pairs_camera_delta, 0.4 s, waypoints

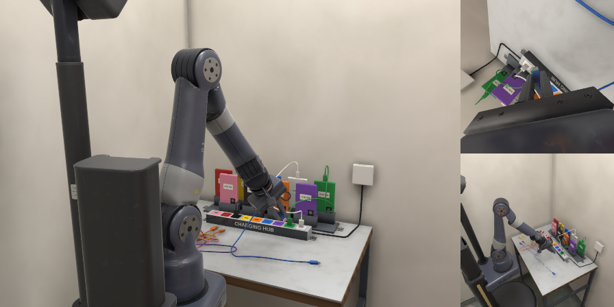R 155 188 1324, 46 68 57, -73 66 -20, 15. Base. Camera 590, -1 -97 -22

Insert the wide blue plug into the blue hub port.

position x=-40 y=-12 z=+24 rotation rx=+18.1 ry=+10.5 rz=+17.6 grip=-15 | base forward=+0 left=+0 turn_left=+0.0
